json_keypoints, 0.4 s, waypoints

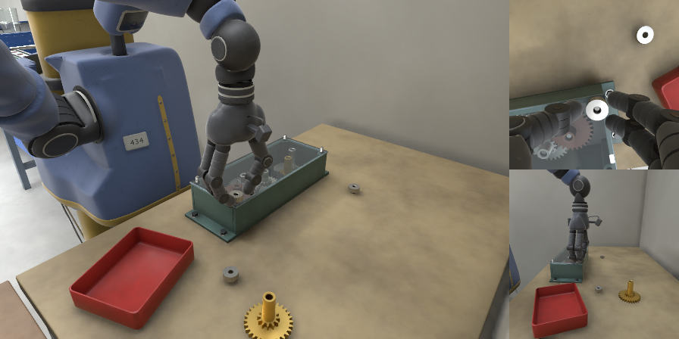R 595 -97 925, -1 -1 -100, -24 -97 1, 28, tips 0 -25 176, 15 25 178, -15 25 178. Base. Camera 1000 -501 1283, -58 65 -48, 74 67 0
{"arm": {"points": [595.8, -96.1, 1045.2, 600.8, -73.8, 925.0, 589.4, -120.0, 925.4], "thumb": [0.0, -25.2, 175.7], "index": [15.2, 24.9, 178.0], "middle": [-15.2, 24.8, 177.8]}, "base": [0.0, 0.0, 0.000]}

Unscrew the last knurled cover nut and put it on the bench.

{"arm": {"points": [598.2, -98.7, 1045.1, 618.5, -86.2, 924.9, 576.3, -112.3, 925.3], "thumb": [0.0, -26.8, 176.7], "middle": [-15.2, 25.1, 177.7]}, "base": [0.1, -0.1, 0.000]}
